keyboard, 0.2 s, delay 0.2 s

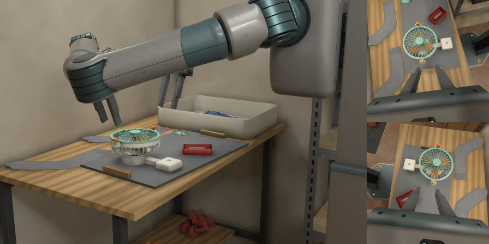R -59 377 1726, -23 93 -30, -80 -1 59, 50. L -233 375 1494, 22 93 30, 80 0 -59, 50. Base. Camera 569, 0 25 97, 100 0 0

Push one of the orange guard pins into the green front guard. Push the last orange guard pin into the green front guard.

-
